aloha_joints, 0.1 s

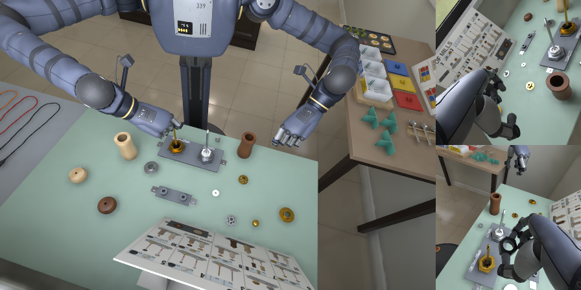R joints 90 45 -96 104 122 -54 -17, 440 -63 202, -38 12 -92, 32 95 0, 17, tips 17 24 107, 17 67 108, 6 45 63, -10 42 56, -22 42 51. L joints 35 71 -30 114 90 -67 -18, 472 298 192, -1 0 -100, -64 77 0, 30, tips 15 -16 107, 16 -77 108, 6 -44 74, -10 -40 66, -21 -39 59. Torso joints 769. Base. Camera 847 41 711, -55 8 -83, 1 100 9
[0.616, 1.244, -0.519, 1.985, 1.570, -1.174, -0.320, 0.31, 0.015, -0.016, 0.107, 0.016, -0.077, 0.108, 0.006, -0.044, 0.074, -0.010, -0.040, 0.066, -0.021, -0.039, 0.059, 1.566, 0.785, -1.672, 1.808, 2.123, -0.947, -0.301, 0.17, 0.017, 0.024, 0.107, 0.017, 0.067, 0.108, 0.006, 0.045, 0.063, -0.010, 0.042, 0.056, -0.022, 0.042, 0.051, 0.769, 0.000, 0.000, 0.000]

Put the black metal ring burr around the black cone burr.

[0.617, 1.244, -0.519, 1.986, 1.570, -1.176, -0.318, 0.31, 0.016, -0.016, 0.107, 0.016, -0.077, 0.108, 0.006, -0.044, 0.074, -0.010, -0.040, 0.066, -0.021, -0.039, 0.059, 1.563, 0.780, -1.665, 1.823, 2.131, -0.962, -0.310, 0.01, 0.017, 0.031, 0.104, 0.019, 0.058, 0.104, 0.006, 0.045, 0.063, -0.010, 0.042, 0.056, -0.021, 0.041, 0.052, 0.769, 0.000, 0.000, 0.000]
